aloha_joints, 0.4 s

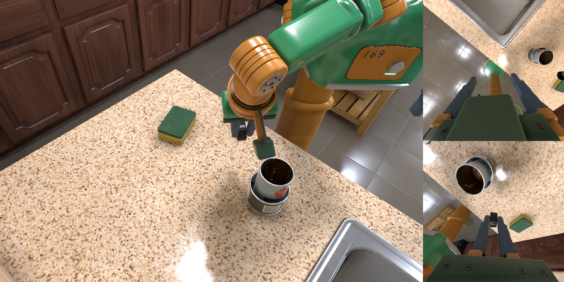R joints 129 -8 119 87 32 91 -63, 270 -315 1062, -38 11 -92, 1 -99 -12, 17. L joints 148 -10 -125 53 -21 100 -130, 330 -17 1182, 0 0 -100, 0 -100 0, 80. Torso joints 826. Camera 653 -434 1486, -64 10 -76, 7 99 8
[2.582, -0.167, -2.175, 0.929, -0.371, 1.738, -2.277, 1.00, 2.243, -0.144, 2.073, 1.516, 0.567, 1.591, -1.092, 0.22, 0.826]

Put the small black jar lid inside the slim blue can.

[2.582, -0.168, -2.174, 0.928, -0.371, 1.737, -2.276, 1.00, 2.486, -0.256, 2.269, 1.612, 0.507, 1.471, -1.581, 0.17, 0.826]
